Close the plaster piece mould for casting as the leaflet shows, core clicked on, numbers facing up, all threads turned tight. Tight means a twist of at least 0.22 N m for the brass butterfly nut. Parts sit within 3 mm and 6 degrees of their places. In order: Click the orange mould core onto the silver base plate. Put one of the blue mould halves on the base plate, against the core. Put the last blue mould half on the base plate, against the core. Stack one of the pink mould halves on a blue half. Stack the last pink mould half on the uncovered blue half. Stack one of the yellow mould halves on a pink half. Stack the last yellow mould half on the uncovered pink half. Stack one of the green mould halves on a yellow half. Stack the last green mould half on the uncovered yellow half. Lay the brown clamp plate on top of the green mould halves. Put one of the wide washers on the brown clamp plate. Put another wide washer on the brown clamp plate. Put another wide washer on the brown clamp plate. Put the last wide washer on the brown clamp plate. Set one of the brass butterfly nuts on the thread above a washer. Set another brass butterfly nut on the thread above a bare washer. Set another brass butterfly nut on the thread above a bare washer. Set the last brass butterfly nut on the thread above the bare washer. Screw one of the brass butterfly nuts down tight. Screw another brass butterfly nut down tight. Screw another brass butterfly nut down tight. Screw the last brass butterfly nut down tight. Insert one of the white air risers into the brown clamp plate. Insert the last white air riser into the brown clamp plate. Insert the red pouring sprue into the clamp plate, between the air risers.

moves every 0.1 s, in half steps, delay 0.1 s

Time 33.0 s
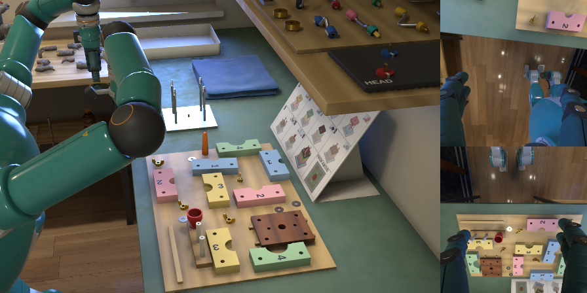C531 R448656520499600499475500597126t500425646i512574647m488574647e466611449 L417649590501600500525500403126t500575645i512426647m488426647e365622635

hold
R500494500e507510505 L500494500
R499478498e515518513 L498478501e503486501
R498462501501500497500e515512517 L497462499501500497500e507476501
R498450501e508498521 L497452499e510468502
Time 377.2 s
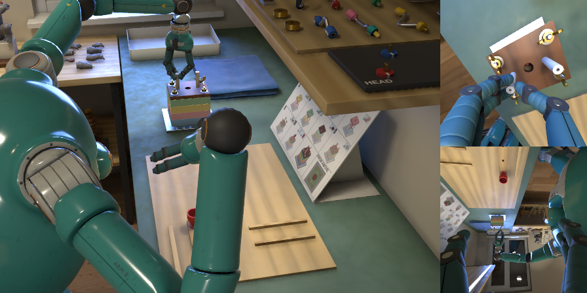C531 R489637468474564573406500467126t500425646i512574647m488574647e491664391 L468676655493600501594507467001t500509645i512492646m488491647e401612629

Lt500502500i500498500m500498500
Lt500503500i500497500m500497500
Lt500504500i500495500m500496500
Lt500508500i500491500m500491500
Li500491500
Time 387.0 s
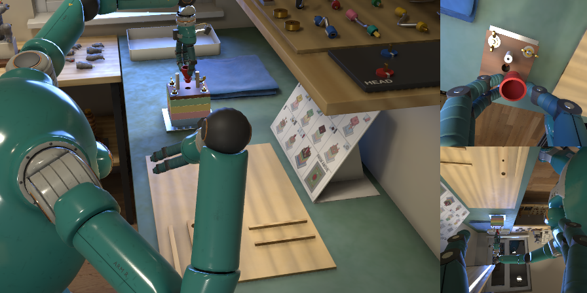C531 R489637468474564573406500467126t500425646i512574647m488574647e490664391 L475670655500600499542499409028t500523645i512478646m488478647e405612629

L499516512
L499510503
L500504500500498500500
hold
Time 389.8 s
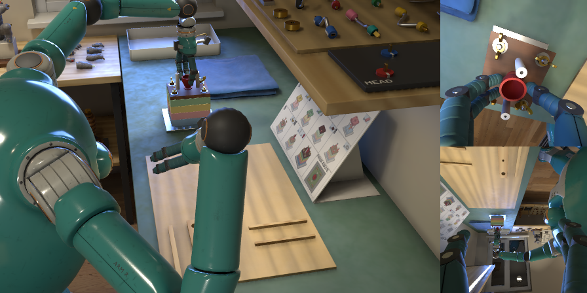C531 R489637468474564573406500467126t500425646i512574647m488574647e491664391 L475680657500600499543500410036t500527646i512475646m488474647e406615629

Lt500504500
Li500498500
hold
L500494500
L500482500
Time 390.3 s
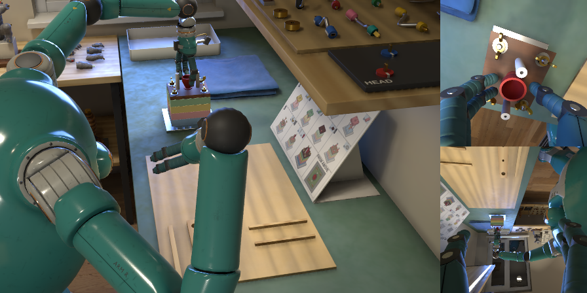C531 R489637468474564573406500467126t500425646i512574647m488574647e491664391 L475680657500600499543500410046t500532646i512470646m488469647e406614629

L498466501
L493448499
L479442495
L460448491
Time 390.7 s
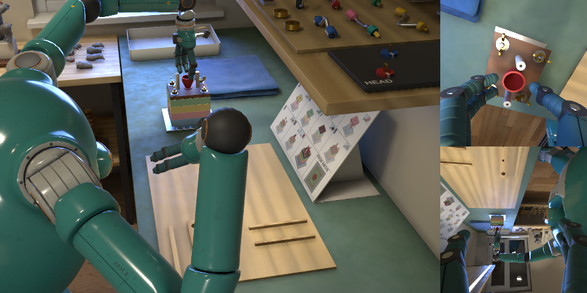C531 R489637468474564573406500467126t500425646i512574647m488574647e491664391 L474671656500600499543499410046t500532646i512469646m488469647e403611629

L444460490
L437468486
L447478488
L463488494
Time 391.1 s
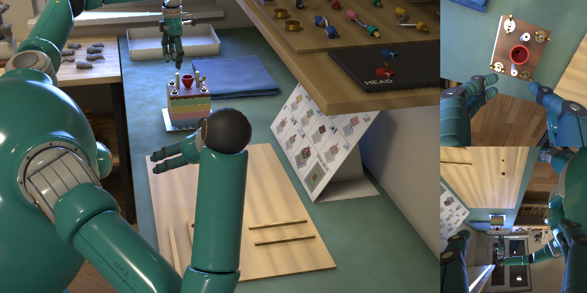C531 R489637468474564573406500467126t500425646i512574647m488574647e490664391 L462662654500600500543500410046t500532646i512469646m488469647e389609630

L480494496
hold
hold
hold
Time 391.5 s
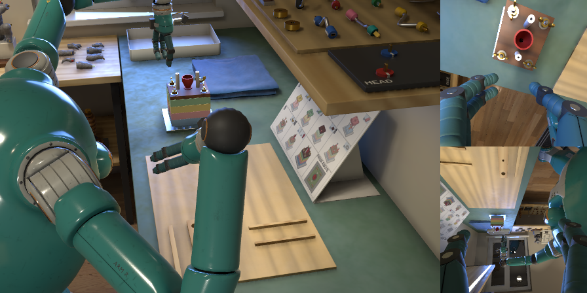C531 R489637468474564573406500467126t500425646i512574647m488574647e490664391 L458661653500600500543500410046t500532646i512469646m488469647e387609630

hold
hold
hold
hold
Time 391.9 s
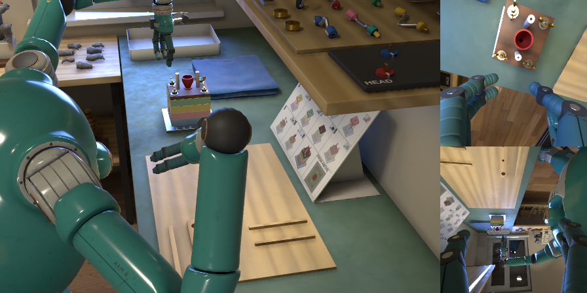C531 R489637468474564573406500467126t500425646i512574647m488574647e491664391 L458661653500600500543500410046t500532646i512469646m488469647e387609630

hold
hold
hold
hold
